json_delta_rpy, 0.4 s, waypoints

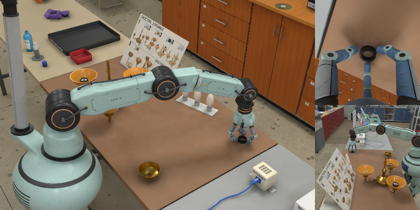R 594 -391 18, 7 -3 -100, 7 100 -3, 47, tips 0 -32 147, 27 15 146, -27 16 147. Base. Camera -629 -1047 1150, 59 56 -58, 69 -72 0

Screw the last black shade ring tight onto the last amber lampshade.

{"arm": {"position": {"x": -8.9, "y": 6.5, "z": -0.7}, "rotation": {"roll": 1.0, "pitch": 2.2, "yaw": 0.0}, "grip": 0.28, "thumb": {"thumb_x": 0.0, "thumb_y": 4.9, "thumb_z": -0.7}, "index": {"index_x": -5.0, "index_y": -2.2, "index_z": -0.9}, "middle": {"middle_x": 4.7, "middle_y": -2.6, "middle_z": -0.9}}}
